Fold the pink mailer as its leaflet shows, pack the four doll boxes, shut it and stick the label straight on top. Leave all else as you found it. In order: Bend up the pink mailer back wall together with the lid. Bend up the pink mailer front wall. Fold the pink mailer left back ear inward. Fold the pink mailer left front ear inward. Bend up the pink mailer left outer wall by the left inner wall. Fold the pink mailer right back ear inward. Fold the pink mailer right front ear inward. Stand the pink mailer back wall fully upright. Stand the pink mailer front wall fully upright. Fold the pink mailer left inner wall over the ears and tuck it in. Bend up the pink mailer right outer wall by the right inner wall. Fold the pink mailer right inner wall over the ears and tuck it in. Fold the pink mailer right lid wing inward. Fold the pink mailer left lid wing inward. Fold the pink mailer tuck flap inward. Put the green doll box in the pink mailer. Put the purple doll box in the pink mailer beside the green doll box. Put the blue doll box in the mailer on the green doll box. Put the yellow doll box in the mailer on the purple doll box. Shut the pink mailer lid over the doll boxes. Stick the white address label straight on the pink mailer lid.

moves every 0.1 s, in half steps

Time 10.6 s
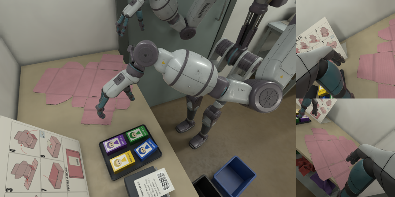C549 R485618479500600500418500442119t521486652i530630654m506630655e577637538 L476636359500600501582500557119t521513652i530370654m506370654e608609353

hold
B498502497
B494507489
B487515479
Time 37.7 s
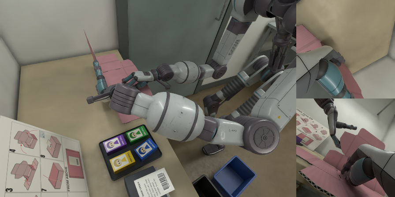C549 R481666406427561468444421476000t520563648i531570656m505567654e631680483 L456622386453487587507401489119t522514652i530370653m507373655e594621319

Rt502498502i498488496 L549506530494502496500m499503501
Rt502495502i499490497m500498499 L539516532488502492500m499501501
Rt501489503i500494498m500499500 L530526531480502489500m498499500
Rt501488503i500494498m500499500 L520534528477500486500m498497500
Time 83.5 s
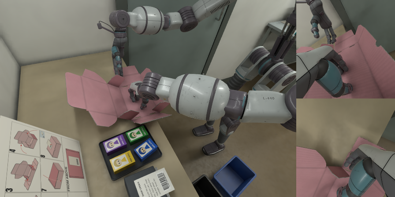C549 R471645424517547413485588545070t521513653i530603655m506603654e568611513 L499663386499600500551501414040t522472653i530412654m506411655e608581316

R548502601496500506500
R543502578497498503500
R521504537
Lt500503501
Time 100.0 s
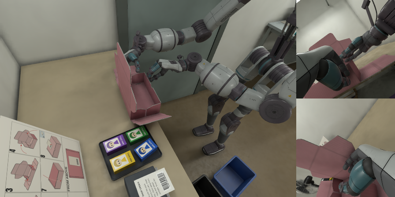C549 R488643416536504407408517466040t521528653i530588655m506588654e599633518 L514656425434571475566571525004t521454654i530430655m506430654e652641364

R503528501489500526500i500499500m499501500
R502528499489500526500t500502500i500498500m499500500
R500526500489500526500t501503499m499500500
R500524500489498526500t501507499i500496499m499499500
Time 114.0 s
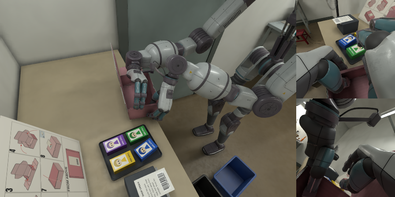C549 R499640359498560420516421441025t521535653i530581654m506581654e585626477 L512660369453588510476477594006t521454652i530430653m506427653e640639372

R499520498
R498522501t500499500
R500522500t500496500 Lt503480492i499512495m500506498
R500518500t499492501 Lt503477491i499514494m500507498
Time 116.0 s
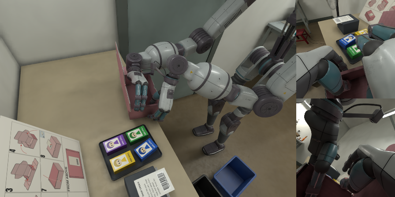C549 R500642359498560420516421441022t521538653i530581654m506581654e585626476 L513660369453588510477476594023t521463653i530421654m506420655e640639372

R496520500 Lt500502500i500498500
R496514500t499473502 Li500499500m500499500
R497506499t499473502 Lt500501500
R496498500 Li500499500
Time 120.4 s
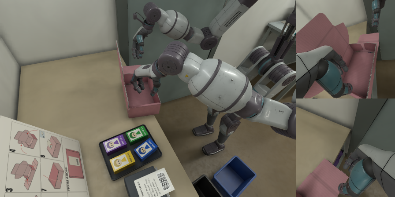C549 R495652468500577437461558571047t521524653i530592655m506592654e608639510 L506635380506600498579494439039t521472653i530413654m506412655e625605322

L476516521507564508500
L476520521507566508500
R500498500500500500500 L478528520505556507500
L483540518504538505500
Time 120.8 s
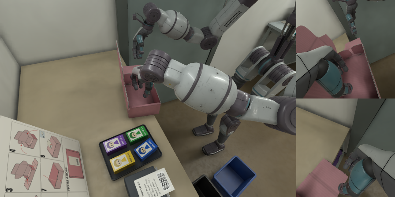C549 R495652468500578437462558572047t521524653i530592655m506592654e608639511 L501640385500600501546501411039t521472653i530413654m506412655e616602326

L488556513502522504500
L492572512
L494580511
L496578510
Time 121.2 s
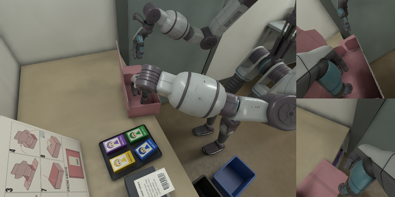C549 R495652468500578437462558572047t521524653i530592655m506592654e608639511 L500655388499600502540502408039t521472653i530413654m506412655e614606332

L496566506
L498554505
L499536503
L502520499
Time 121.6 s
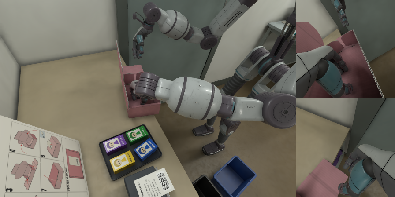C549 R495651468500577437461558572047t521524653i530592655m506592654e608638511 L499663388499600501540502409039t522472653i530413654m506412655e614608336

hold
hold
hold
Lt500499501
L501520497i500499501
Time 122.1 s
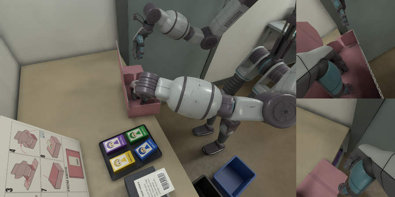C549 R495652468500578437462558572047t521524653i530592655m506592654e608639511 L499663388499600501540501409039t521472653i530413654m506412655e614608336

R493496499
R491496499
R493496499
hold
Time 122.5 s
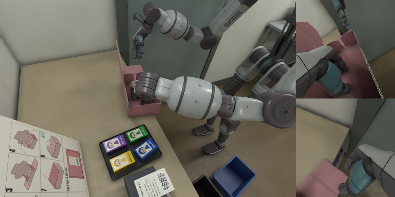C549 R495651468500577437462558572047t521524653i530592655m506592654e608638511 L499663388499600501540501409039t521472653i530413655m506412655e614608336

Li501498500
hold
R496514500
R495544498
R497566497500502500500 Li500499500
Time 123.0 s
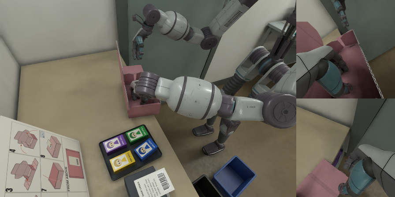C549 R495655468500578437461558572047t521524653i530592655m506592654e609639510 L499663388499600500541501409039t521472653i530412655m506412655e614608336

R497568493500504500500
R501552480e514506503
R506526461e501498519
R507508449e496498506 Li499499500
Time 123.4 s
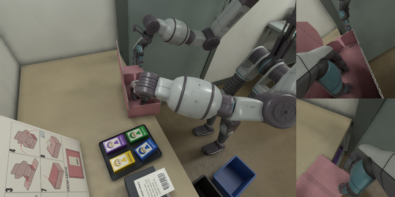C549 R496666463499578437463558572047t521524653i530592655m506592654e612640511 L499663388499600500541501409039t521472653i530412655m506412655e614608336

R509498447e498500484
R506488457
R502468473
R499456487e481494501
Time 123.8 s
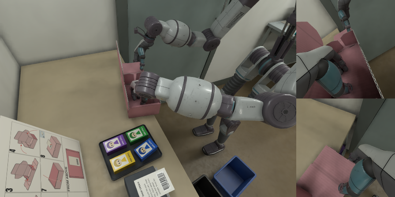C549 R497662454498578437463558572047t521524653i530592655m506592654e611640508 L499663388499600500540501409039t521471653i529412654m506412655e614608336

R499448492499500498500e472486522 Lt500501500
R500446485497498497500i500499500e469484524
R502442473495498498500e472488501
R505442464492498497500e476492479 Li501499501
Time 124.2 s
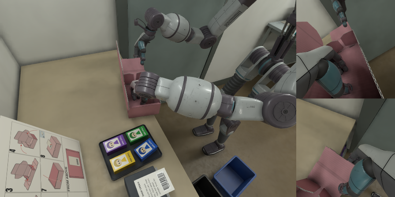C549 R498650451499576435463560571047t521524653i530593655m506592654e605637511 L499663389499600500540501409040t521472653i529412654m506412655e614608336

R506442457492498497500e475492471
R505444455495498498500t500499500m500501500e471488482
R506452452495498498500e467484498
R507456448493496499500i500499500m500501500e469486493 Lt499500501i500499500
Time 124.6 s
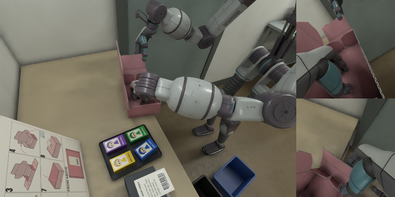C549 R500638441501573432463564568048t521524653i530593655m506593654e600635507 L499663388499600501541501409039t522472653i530412655m506412655e614608336

R509462442492496497500t500499500e471486492
R510468440494498496500e470486495
R510476444e477490486
R509484449497498499500e484492481
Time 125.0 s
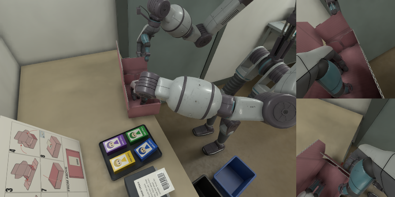C549 R503630429503571429463566565049t521523653i530593655m506593654e594632505 L499663388499600500541501409039t521472654i530412655m506412655e614608336

R507484449e479488491
R506490452502500499500e477486496
R507504454507502501500e481490486
R505516455512504504500i500501500e485492485
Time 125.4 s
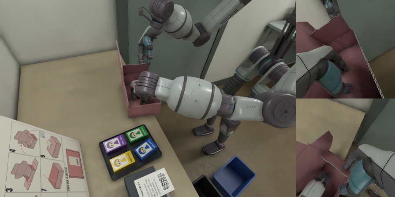C549 R506629418502573432463564567050t521523653i530592655m506595655e589629502 L499663389499600500541501409040t521472654i530412655m506412655e614608336

R505522455512504504500e478486494 Lt499500500
R504524457512504504500m500498500e478484498
R505530464514504503500e487492488 Li500500499
R500520485512502504500m500498500
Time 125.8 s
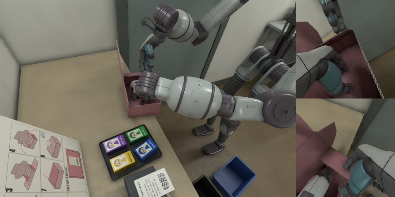C549 R507633411498579439463556574050t521523653i530593655m506593654e585627501 L499663389499600500541501409040t521472653i530412655m506412655e614608336

R492494527
R482474568 Li500500501
R478472584 Lt500501500
R476482585m499502501e498490559
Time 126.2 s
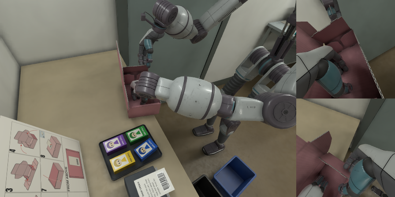C549 R505629422496581441463554576049t521523653i530593655m506592654e584626508 L499663388499600500541501409039t521472653i530412655m506412655e614608336

R472490580497500499500e500490558
R467500578497502499500m500501500e503492555 Li500499500
R460508577497502499500e505492550
R456512578497502497500e504490548
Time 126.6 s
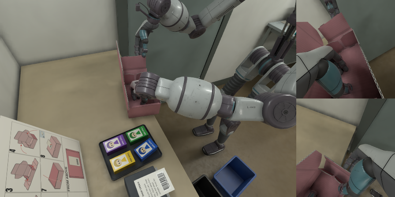C549 R498629440497580439464555575050t521523653i530593655m506593655e585624520 L499663388499600501540501409039t521472653i530412655m506412655e614608336

R456512578495502498500e506490547
R456514578496502500500e507490545 Lt499500500i500499500
R456514578496502500500e505490543
R465510562
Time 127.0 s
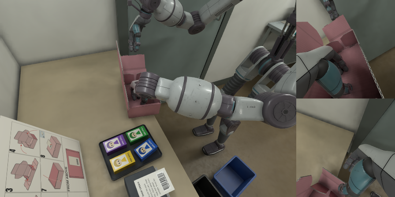C549 R488631459497577436465559573050t521523653i530593655m506594655e586621531 L499663388499600501540501409039t521472653i530412654m506412655e614608336

R481508532 Lt499500501
hold
hold
hold
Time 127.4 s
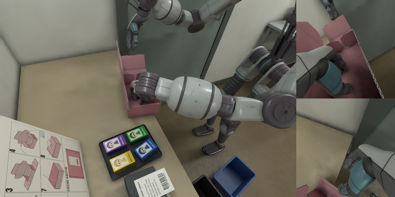C549 R487631461497577436465559573050t521523653i530593655m506594655e586621532 L499663388499600500541501409039t521472653i530412654m506412655e614608336

hold
Li500501500
R497506499
R497508499
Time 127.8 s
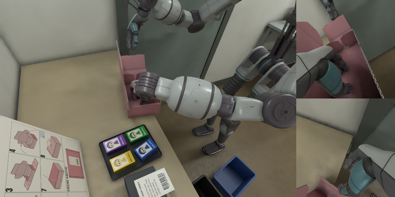C549 R487632461497577436465559573050t521523653i530593655m506594655e586621532 L499663388499600500541500409039t521472653i530412654m506412655e614608336

hold
R497504499
hold
hold
R506534500498502490500
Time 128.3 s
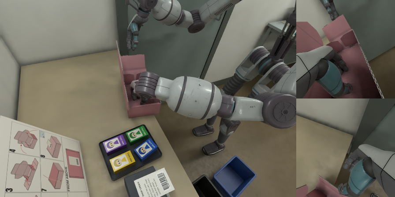C549 R487633461497577436466559573050t521523653i530593655m506594655e586621532 L499663388499600500541501409039t521472653i530412654m506412655e614608336

R513564499497504482500
R515572489497504486500
R510556477498502494500
R509536464499500503500
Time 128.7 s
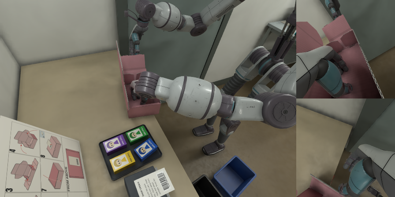C549 R490646457502575434472563572050t521523653i530593655m506594655e590625528 L499663388499600500541500409039t521472653i530413654m506412655e614608336

R509516453497500510500
R509494449497500514500e514512486
R509476447500502515500e507508486
R508474445502502514500 Lt500501500
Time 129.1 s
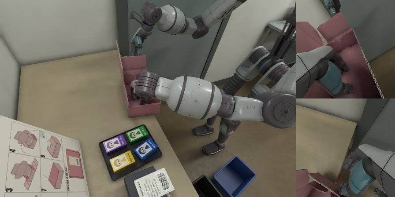C549 R493643446494575434466561572050t521523653i530593655m506594655e593628525 L499663388499600500541500409039t521472653i530413654m506412655e614608336

R511482442503502514500 Li500499501
R511486442505502513500
R510490446507504512500
R510494446510506513500t501499500 Li500498500
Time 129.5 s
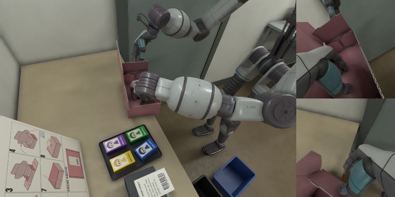C549 R495639435484576437462554575050t521523653i530593655m506594655e593629519 L499663388499600501540501409039t521472653i530413655m506412655e614608336

R509500449512506513500e492502471
R511508452511504511500
R509518458510504509500
R508528462509506507500
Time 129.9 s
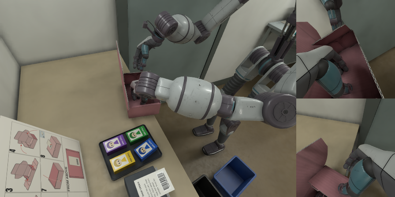C549 R498641426476580444461544581049t522524653i530593655m506594655e592630513 L499663388499600501540501409039t521472653i530413655m506412655e614608336

R506530467511506506500t500497500i500501500m500501500
R506536472510504504500 Li500498500
R502540478510504503500i499500500m500500499
R501540487509504501500t499499501i500499500m500499500e500502489 Lt499500500
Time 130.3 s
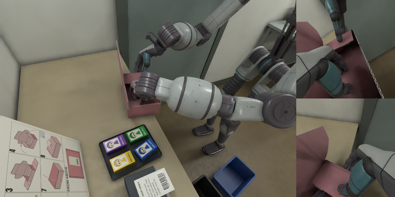C549 R499648420471582451463537585052t522521653i529594655m506594654e593632507 L499663388499600501540501409039t521472653i530412654m506412655e614608336

R500536496507504501500t499501500
R500532500507502501500t499504500i500497500m500499500
R500532500506502500500t500507499i500496499m500498499
R501528502504504500500i500496499
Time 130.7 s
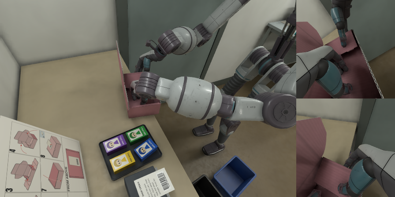C549 R499655421469584456464533588046t523525653i530591654m506592654e594633506 L499663388499600501541501409039t521472653i530412654m506412655e614608336

R503528503504504500500t499505499m500498500 Lt500500501
R505530502506502500500i500497500
R503528503507502501500t498503500 Li500499501
R501522502514506503500m500499500
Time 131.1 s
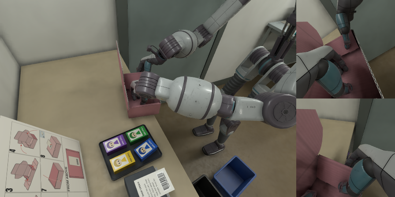C549 R501659422467586460466528590042t523527653i530588654m506591654e596633506 L499663388499600500540501409039t521472653i530412655m506412655e614608336

R497518499521510504500t498504500i500497500m500498500e485492478
R494514496526512505500t499506499i500497500m500497500e477488470
R494514496526512505500t500507499i500496500m500497500
R494512496526512505500t500508499i500496500m500497500
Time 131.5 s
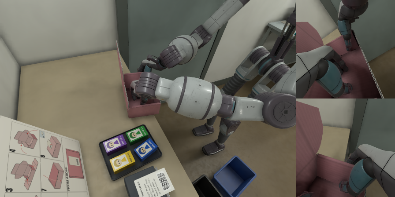C549 R500661422461590479473511596034t522532652i530585654m506588654e592632500 L499663388499600501540501409039t521472653i530412655m506412655e614608336

R495512498526512505500t500507499i500496499m500497499
R495508498516508502500t500507499i500495499m500496499 Lt500501500
R494506502t501507499i500495499m500496500
Rt501507499i500495499m500497500
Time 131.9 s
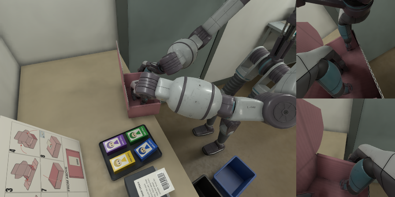C549 R500662422459591489477501597026t522536652i530581653m506583653e590630495 L499663388499600501540501409039t521472653i530412655m506412655e614608336

R495502504497498499500t501509498i500494499m500497500 Li500500499
R495502504t501512498i500494499m500497500
R495502504497498499500t501513497i500493498m500496499
R495502504t501514497i500492498m500496499
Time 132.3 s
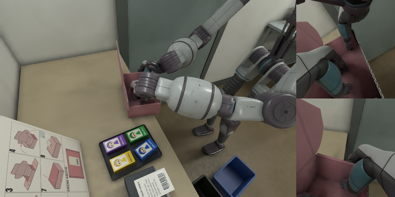C549 R500662422459591487476503597023t522537652i530580653m506581653e590631496 L499663388499600500540501409039t521472653i530412654m506412655e614608336

R496502506496498500500t501515496i500491498m500496499
R496500506493498499500t501516496i500490498m500496499 Lt499501501
R495500509493498499500t502518495m500496499
R495498509490496497500t502520494i499489497m500495499
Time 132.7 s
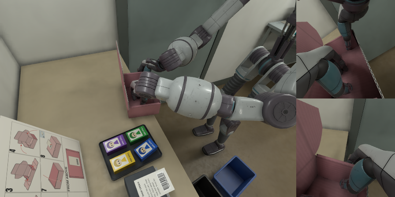C549 R499662423460590483475508596021t522536653i530578654m506579653e591631498 L499663388499600500541501409039t522471653i530412654m506412655e614608336

R496496510488494496500t502522494
R496496510488494496500t502523493i499489497m500495499e504502531 Lt499502500
R496494510488494498500t502522493i500489497m501495499
R497492510486492497500t502521493i500488496m501495498
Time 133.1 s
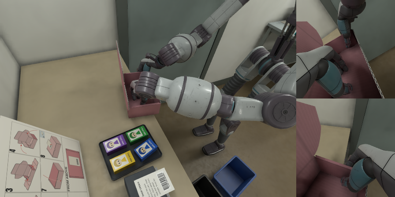C549 R499662424463589473471516594007t522546651i529573653m506574653e592632503 L499663389499600501540501409039t522472653i530412654m506413654e614608336

R497492508486492497500t502519493i500489496m500495498 Li500500501
R497492508486494497500t502517494i500488496m500495498 Lm500499500
R497492508486494497500t502518493i500487496m500495499
Rt503520493i500487496m500495499
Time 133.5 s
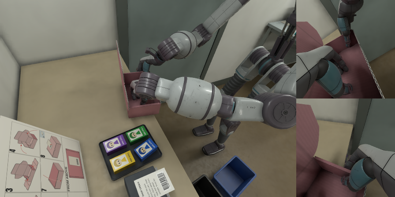C549 R499661425467587463467526591006t522546651i530571653m506572653e595633507 L499663389499600502540502409040t522472653i530413654m506412654e614608336

Rt503523491i500486495m500494498
Rt503525490i499485494m500493498
Rt503526490i499484494 Li500498501
R499498503501500502500 Lt498501501
R498500501505502502500t504527489m501493497
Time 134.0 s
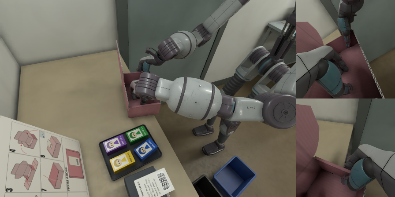C549 R499661425466587465467524591005t521546652i529571653m506572653e595633507 L499663389499600502540502409039t522472653i530413655m506412654e614608336

R498500501 Lt498501501
hold
hold
Lt498502500
L502516499i499499500
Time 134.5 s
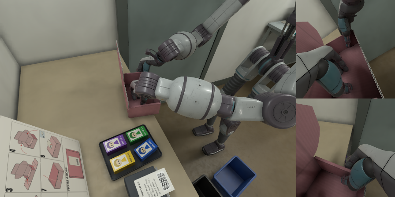C549 R499662425466588466468523592005t522546652i529571654m506572653e595633506 L499663389499600501541501409039t522471654i530412655m506412654e614608336

L502482499
L499444498t498502500i500498499
Rt503523490i500485494 L491416499505500502500t500501500i500500499
Rt503524490 L488422503510498504500t501498500i501502500m500502500
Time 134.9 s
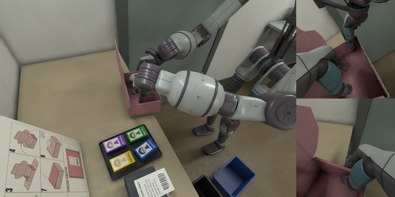C549 R498660425466588466468523592004t522547652i530571654m506572653e594632507 L498650389498600503540504409041t520473654i529412654m506412654e613606333

Rt502518493i500488496m500495498 L470446506523494514500t502495499m500501500
R499504498t502517494i499489496 L450464503538490524500t502490498i500505499m500502499
R481504490500498500500t502518493i499488496 L439478503546490529500t501497500i500502500m500502500
R463502485500496500500t502517494i499489496 L437484504547488531500t500499500i500502500m500501500
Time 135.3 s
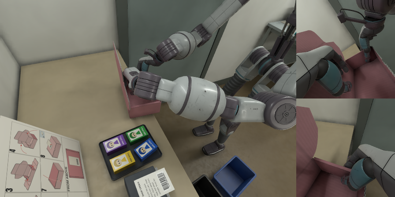C549 R496661424466588466467523592005t522546652i530571654m506572653e594632506 L486641391480593530543536417031t522467653i530415654m506414654e615609336

R456500481497494499500t503520492i500487495m500494498e472484483 L436484507547488531500t501491498i500507498m500504499
R456502481497494499500t503523491i500485494m500493498e472482483 L437486509544488529500t501484496i500512497m500506498
R458502481t503526489i499483493m500493497e473484481 L442490517542488528500t502478493i500515496m500508498
R458502482500496500500 L448494526537490528500t502480493i500513496m500508498
